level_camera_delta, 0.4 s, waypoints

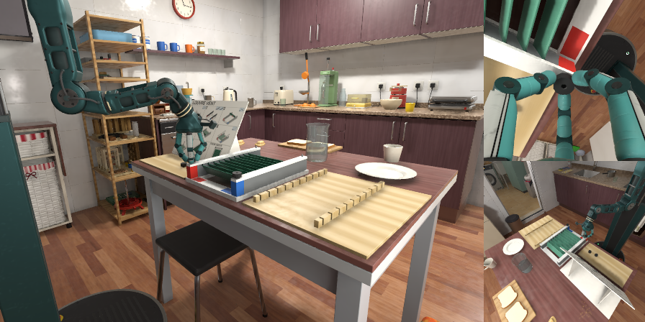R -183 234 919, -1 100 -1, -77 -1 -63, 24, tips 0 -21 153, 17 10 153, -17 10 153. Base. Camera 322, -1 26 97, 100 2 0

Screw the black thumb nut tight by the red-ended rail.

R500499500501439500505t500498500i503502500m498501500 B500500500
